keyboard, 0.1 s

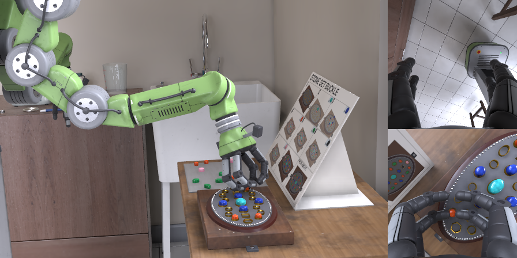R 120 491 1450, 31 91 -28, -66 0 -75, 9, tips 18 -13 131, 18 13 131, -18 12 130, -18 -12 130. L -458 455 2163, 0 100 0, 48 0 -88, 126, tips 18 74 147, 18 -74 147, -18 -74 147, -18 74 147. Base. Camera 541, -1 23 97, 100 4 0

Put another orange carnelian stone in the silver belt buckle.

R> z13 middle 0 1 0 ring 0 -1 0
